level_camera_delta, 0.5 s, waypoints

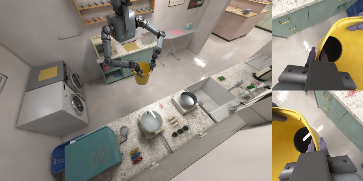R 57 928 862, 41 91 4, -12 9 -99, 17. L 187 929 957, -17 91 -38, -98 -10 19, 17. Base. Camera 2045, -2 83 56, 100 3 0

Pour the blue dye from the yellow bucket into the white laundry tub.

R502497501504501499483 L501497499500499504483 B567574512
